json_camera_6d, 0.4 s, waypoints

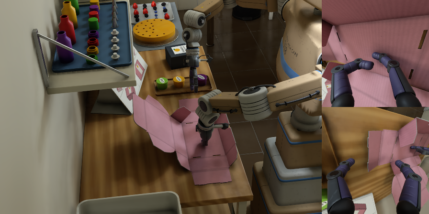R 147 -82 2064, 5 99 12, 8 12 -99, 101, tips 0 -59 146, 0 58 147. L 172 135 1875, 2 48 88, 8 87 -48, 0, tips 0 0 146, 0 -12 108. Base. Camera 1237, -6 -81 -59
{"right": {"position": [0.147, -0.082, 2.064], "rotation": [0.996, -0.056, 0.072, 0.078, 0.117, -0.990], "gripper": 0.101, "thumb": [0.000, -0.059, 0.146], "index": [0.000, 0.058, 0.147]}, "left": {"position": [0.172, 0.135, 1.875], "rotation": [0.997, -0.075, 0.020, 0.076, 0.874, -0.481], "gripper": 0.000, "thumb": [0.000, 0.000, 0.146], "index": [0.000, -0.012, 0.108]}, "base": [0.000, 0.000, 0.000]}

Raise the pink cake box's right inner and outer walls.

{"right": {"position": [0.149, -0.079, 2.077], "rotation": [0.993, 0.008, 0.121, 0.122, -0.048, -0.991], "gripper": 0.073, "thumb": [0.000, -0.048, 0.146], "index": [0.000, 0.039, 0.147]}, "left": {"position": [0.176, 0.142, 1.880], "rotation": [0.997, -0.080, 0.017, 0.078, 0.870, -0.486], "gripper": 0.010, "thumb": [0.000, 0.015, 0.152], "index": [0.000, -0.012, 0.108]}, "base": [0.000, 0.000, 0.000]}
